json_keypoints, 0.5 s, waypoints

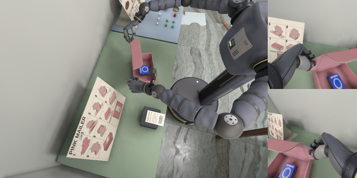R 679 -218 191, -1 70 -71, 100 1 0, 0, tips 15 38 124, 20 51 125, 4 51 125, -12 50 122, -28 49 109. L 667 76 190, 4 -70 -71, -100 -6 0, 0, tips 16 -38 124, 22 -51 125, 4 -51 125, -12 -50 122, -28 -49 109. Base. Camera 696 470 973, -3 -38 -92, -100 6 1
{"right": {"points": [679.4, -302.3, 276.6, 668.7, -218.2, 191.2, 688.7, -218.0, 191.1], "thumb": [15.3, 38.1, 123.9], "index": [20.4, 51.0, 125.5], "middle": [4.0, 50.5, 125.4], "ring": [-12.2, 49.9, 122.0], "little": [-28.0, 49.2, 109.3]}, "left": {"points": [662.6, 160.6, 275.4, 657.0, 75.9, 190.0, 677.0, 77.0, 189.9], "thumb": [15.7, -37.8, 124.0], "index": [21.9, -50.8, 125.5], "middle": [4.4, -50.8, 124.7], "ring": [-12.4, -49.6, 122.1], "little": [-27.8, -48.6, 109.2]}, "base": [0.0, 0.0, 0.000]}

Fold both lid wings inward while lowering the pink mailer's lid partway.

{"right": {"points": [639.7, -301.1, 274.7, 652.2, -216.4, 190.1, 671.6, -221.3, 190.4], "thumb": [17.2, 57.0, 116.2], "index": [19.7, 40.4, 121.2], "middle": [4.9, 44.2, 122.3], "ring": [-11.8, 47.4, 120.9], "little": [-27.9, 49.1, 109.3]}, "left": {"points": [625.3, 155.4, 273.5, 642.8, 71.5, 188.9, 662.0, 77.6, 189.2], "thumb": [17.3, -56.5, 116.8], "index": [20.0, -38.7, 120.3], "middle": [4.7, -47.2, 122.3], "ring": [-12.3, -45.9, 120.3], "little": [-27.7, -48.6, 109.2]}}
